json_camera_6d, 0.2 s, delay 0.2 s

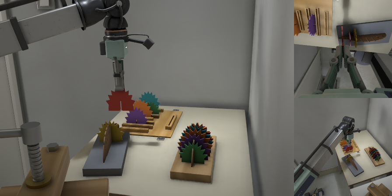R -81 -39 913, 4 96 29, -10 29 -95, 2. Base. Camera 401, -3 -96 -28
{"arm": {"position": [-0.081, -0.039, 0.913], "rotation": [0.994, -0.005, -0.105, -0.099, 0.293, -0.951], "gripper": 0.002}, "base": [0.000, 0.000, 0.000]}

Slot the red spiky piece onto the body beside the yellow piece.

{"arm": {"position": [-0.112, -0.011, 0.853], "rotation": [0.999, -0.025, -0.045, -0.036, 0.285, -0.958], "gripper": 0.000}, "base": [0.000, 0.000, 0.000]}
